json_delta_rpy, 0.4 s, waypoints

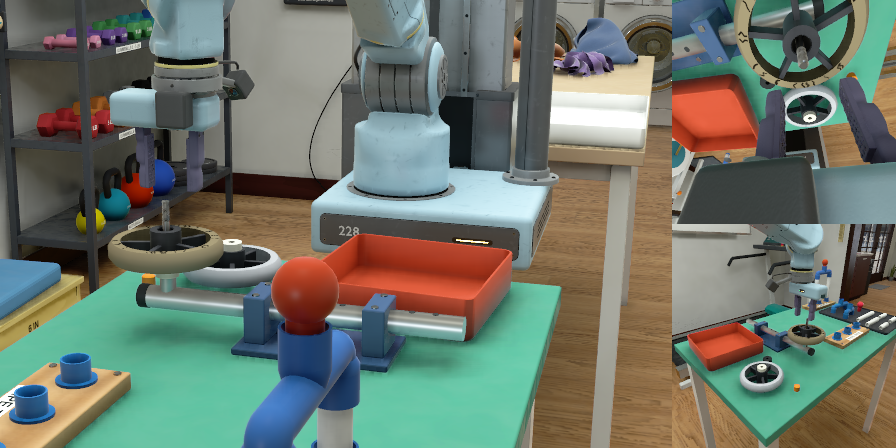R 672 -86 942, -1 -1 -100, -1 -100 1, 41. Camera 1704 361 1198, -93 -26 -26, -27 96 1

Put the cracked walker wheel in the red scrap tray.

{"arm": {"position": {"x": 17.9, "y": -0.6, "z": -32.6}, "rotation": {"roll": 0.4, "pitch": -0.5, "yaw": 0.4}}}
